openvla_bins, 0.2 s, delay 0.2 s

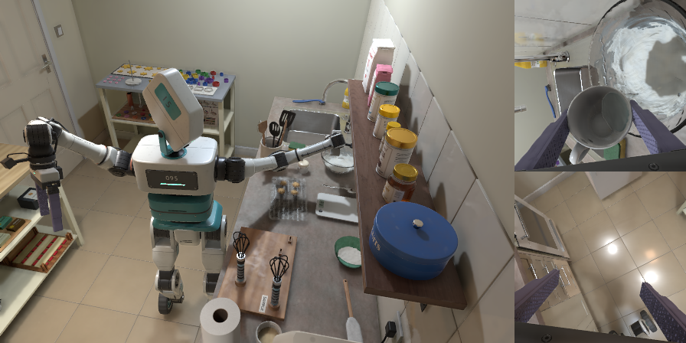R -628 144 1056, -4 95 30, -69 -25 68, 128. L 418 -143 1911, 13 1 99, -9 100 1, 87. Base. Camera 1193, 4 -79 -61

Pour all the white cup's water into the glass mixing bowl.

128 128 128 128 128 128 255 131 128 124 148 118 142 148 128 128 128
